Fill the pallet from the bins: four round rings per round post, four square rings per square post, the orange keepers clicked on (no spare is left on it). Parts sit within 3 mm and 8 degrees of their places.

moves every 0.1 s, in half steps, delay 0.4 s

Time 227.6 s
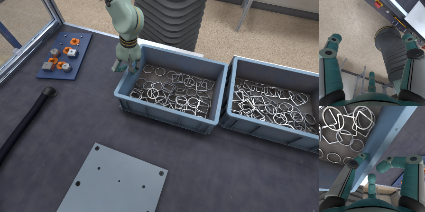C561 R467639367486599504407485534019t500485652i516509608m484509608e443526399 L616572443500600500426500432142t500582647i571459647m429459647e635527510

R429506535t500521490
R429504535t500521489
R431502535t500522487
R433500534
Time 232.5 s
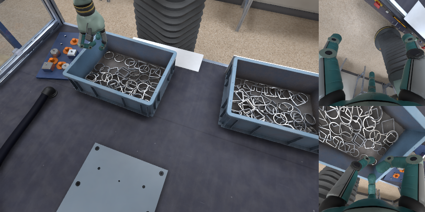C561 R443622380501600500406501535009t500500646i516509608m484509608e399551435 L615572443500600500426500432142t500582647i571459647m429459647e635527509

hold
hold
hold
R524498497
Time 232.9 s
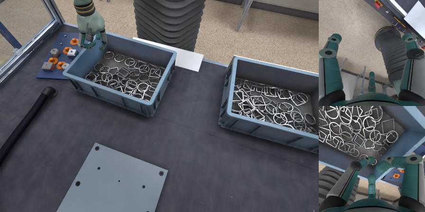C561 R443622380501600500406501535009t500500646i516509608m484509608e397561435 L615572443500600500426500432142t500582647i571459647m429459647e635528509

R552498490498500498500
R587500481498500496500e531520433
R607500474496500492500e543528418
R621500470496500492500
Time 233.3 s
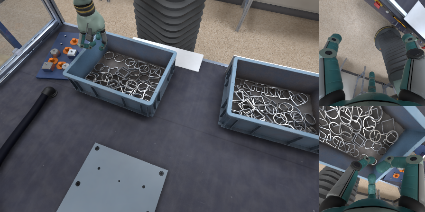C561 R443622380500600500406500535009t500500646i516509608m484509608e397562434 L615572443500600500426500432142t500582647i571459647m429459647e635528509

R623498471496500492500
R623500473496500492500
R623500473496500492500
R623500473496500492500
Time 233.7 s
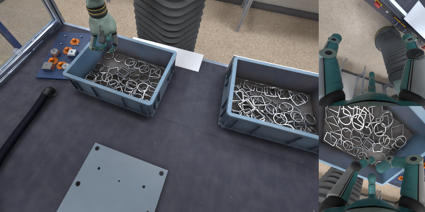C561 R462622375504600498406505535009t500500646i516509608m484509608e404566420 L615572443500600500426500432142t500582647i571459647m429459647e635527509

R623500473498500492500
R623500471496500492500
R623500471496500492500
R623500471496500492500
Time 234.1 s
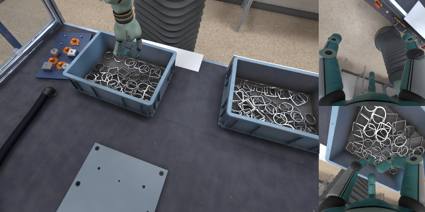C561 R483623370508600497407509535009t500500646i516509608m484509608e418569403 L615572443500600500426500432142t500582647i571459647m429459647e635527509

R623500473496500492500
R623500473496500492500
R621500472496500492500
R621500472496500492500
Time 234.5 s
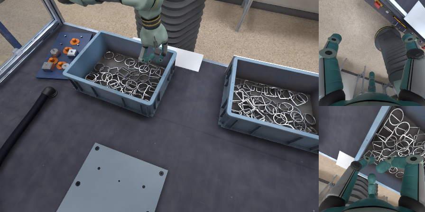C561 R506624363513599495407514534009t500500646i516509608m484509608e435572390 L615572443500600500426500432142t500582647i571459647m429459647e635527509

R623500473496500492500
R623500471494500492500
R623500471494500492500
R623500473496500492500
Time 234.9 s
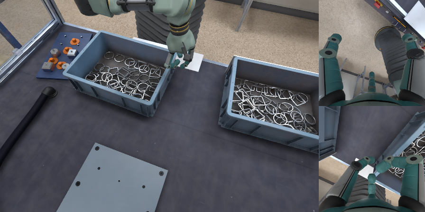C561 R529624357518598494408519534009t500500646i516509608m484509608e455574382 L615572443500600500426500432142t500582647i571459647m429459647e635527509

R623500473496500492500
R623500473496500492500
R617502472494500492500
R599514478
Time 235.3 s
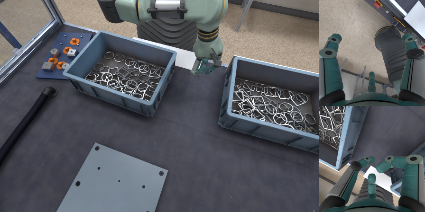C561 R553625351522597492409524534009t500500646i516509608m484509608e476576378 L615572443500600500426500432142t500582647i571459647m429459647e635527509

R575530483496500494500
R542546492
R518554497
R504552500
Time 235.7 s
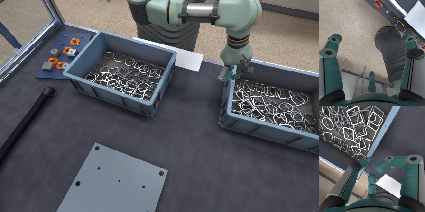C561 R575626345527596491410528533009t500500646i516509608m484509608e497577380 L616572443500600500426500432142t500582647i571459647m429459647e635527509

R498548502
R498530504
hold
Ri501501501
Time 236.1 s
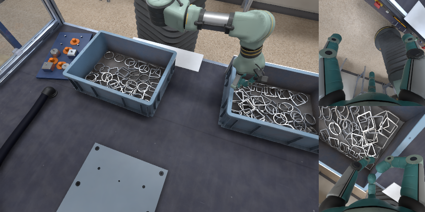C561 R584635343528595490411530533009t500500646i516509608m484509608e503582381 L616572443500600500426500432142t500582647i571459647m429459647e635527509

hold
hold
R490500506
R482500507
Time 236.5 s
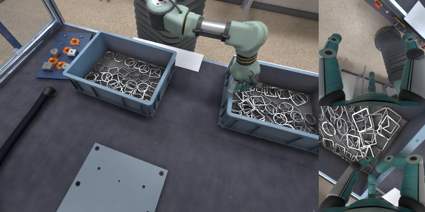C561 R584640343529595489411531533009t500500646i516509607m484509608e503584382 L616572443500600500426500432142t500582647i571459647m429459647e635527509

R476500509500500502500
R472500511i500503502
R470502511502500502500m500502501
R470502511502500502500
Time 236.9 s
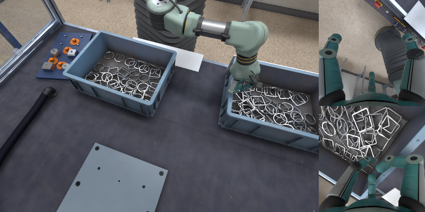C561 R583640344529595489410531532009t500500646i517508607m484509608e502584381 L616572443500600500426500432142t500582647i571459647m429459647e635527509

R466502513504500506500
R461502517504500508500m499502501
R455500518504500510500i500499499
R449502522504502512500t500505498m499500500
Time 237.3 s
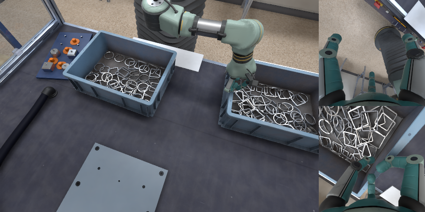C561 R578640345527596489410529533009t500500646i516510609m484509607e497584380 L615572443500600500426500432142t500582647i571459647m429459647e635527509

R443504524506502512500t500512495m500499500
R439504526508502512500
R435506526507500514500t500527490
R433508526507500514500t500532488
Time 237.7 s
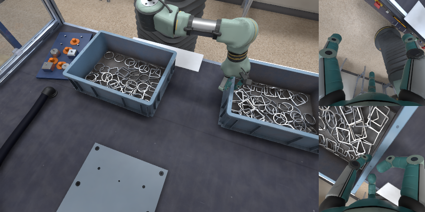C561 R574640347524597491409525532019t500486652i517510609m483510608e493583379 L616573443500600500426500432142t500582647i571459647m429459647e635527509

R435508526507500514500t500535485
R435510524507502514500t500536484
R435510524507502516500t500537482
R441508522505502516500t500534482
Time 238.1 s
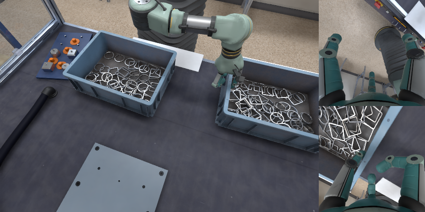C561 R565639351518598493407519533026t500476655i517510608m483509608e487581379 L616572443500600500426500432142t500582647i571459647m429459647e635527510

R466506513506502512500t500531482
R492496504t500527483
R508468500t500522484
R508436508
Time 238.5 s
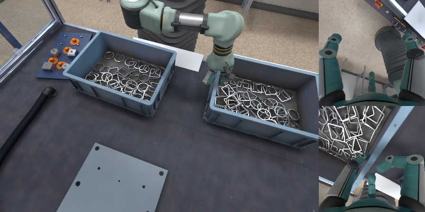C561 R556640354511599495406512533015t500492650i517510608m483509608e481580378 L616572443500600500426500432142t500582647i571459647m429459647e635527510

R501414530502500506500t500515487
R496410552504500512500t500511490
R498430556505500514500t500490508
R498454548506500512500t500485512
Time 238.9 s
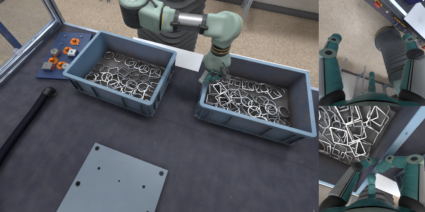C561 R556636354508600497406509534016t500509641i517510608m483509608e484577378 L616572443500600500426500432142t500582647i571459647m429459647e635527509

R499480530t500485511
R499490514t500489507
hold
hold
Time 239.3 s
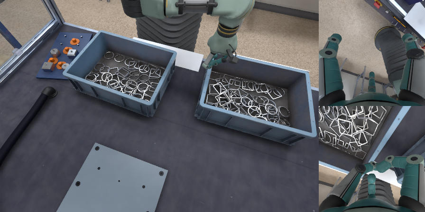C561 R555623363501600499406501534017t500511640i517510608m483509608e486569378 L615572443500600500426500432142t500582647i571459647m429459647e635527509

hold
hold
hold
R499502526496504494500
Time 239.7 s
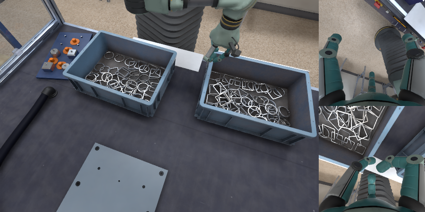C561 R556622364500600500406500534010t500501646i517510608m483509608e486568378 L616572443500600500426500432142t500582647i571459647m429459647e635527509

R498508552493508486500
R495512582487514475500
R492514598485516469500
R492516608483518465500
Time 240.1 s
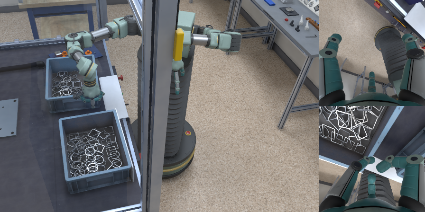C543 R424796562500600500474500597010t500501646i517510608m483509608e395742627 L523746558500600500402500521142t500582647i571459647m429459647e589701580

R585520567462518494500
R580528561463518492500
R569540548465516493500
R552566527469514494500
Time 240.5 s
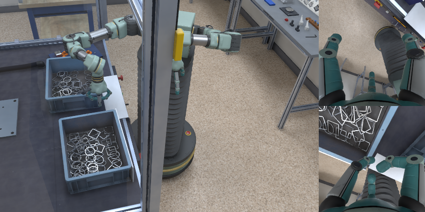C543 R438799572501598479484521596010t500500646i517510608m483509608e389750635 L523746558500600500402500521142t500582647i571459647m429459647e589701580

R536588509475510496500
R518580499484506498500e507532500
R510554497490502500500e501472486
R504532495493502500500e501418468
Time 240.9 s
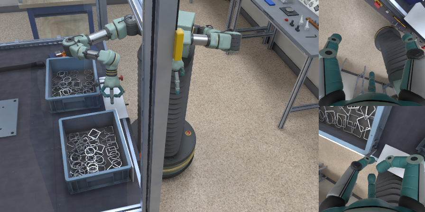C543 R450805579501591459494541591010t500500646i517510608m483509608e389760638 L523746558500600500402500521142t500582647i571459647m429459647e588701580

R504522498496502499500e506404462
R500516500e513408462
Re513436472
R498502503
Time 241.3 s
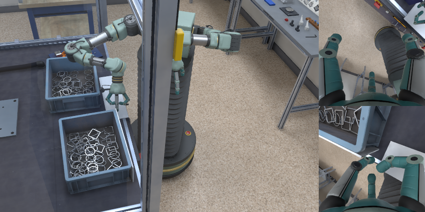C543 R453819579500586450498550586010t500500646i517510608m483509608e390759637 L523746557500600500402500521142t500582647i571459647m429459647e588701580

Rt500499501
hold
hold
Rt500499500
